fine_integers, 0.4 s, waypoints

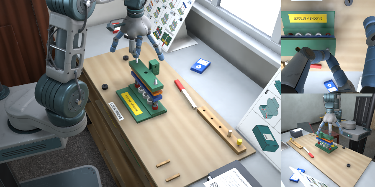R 472 131 195, 0 0 -100, 57 82 0, 0, tips 0 -8 157, 97 0 156, 0 8 158, -97 0 156. Base. Camera 217 -793 826, 21 72 -66, 96 -29 -2
47198,13122,19548,-9403,-29968,-7,0,0,-770,15718,9743,0,15557,0,752,15751,-9715,0,15609,0,0,0

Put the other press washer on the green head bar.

47116,13084,18745,-9456,-29974,13,0,0,1503,14258,9705,0,15574,0,-2544,13249,-9704,0,15617,36,1,-9
